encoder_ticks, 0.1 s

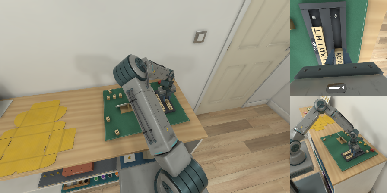R joints -25 54 -55 103 49 49 -56, 562 -140 55, 0 -12 -99, 9 -99 12, 25. Torso joints 507. Base. Camera 2 134 719, 68 -14 -72, -20 -98 0
1759,2662,1422,3217,2610,2605,1410,25,507,0,0,2048

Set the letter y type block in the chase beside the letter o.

1756,2668,1420,3217,2603,2608,1416,17,507,0,0,2048
